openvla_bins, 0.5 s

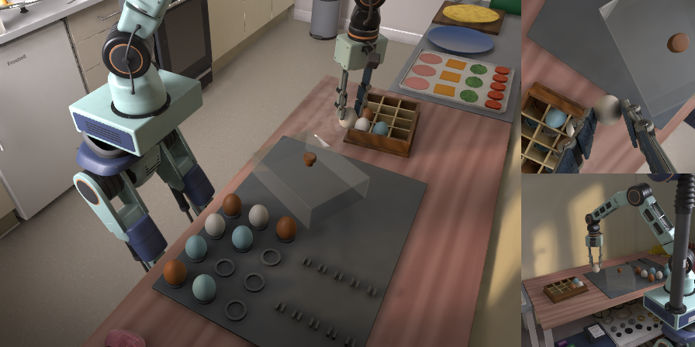R 218 -159 1009, 0 74 67, -93 25 -28, 38. Base. Camera 720, 0 -74 -67

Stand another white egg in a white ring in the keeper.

177 78 195 127 129 128 67 128 128 128
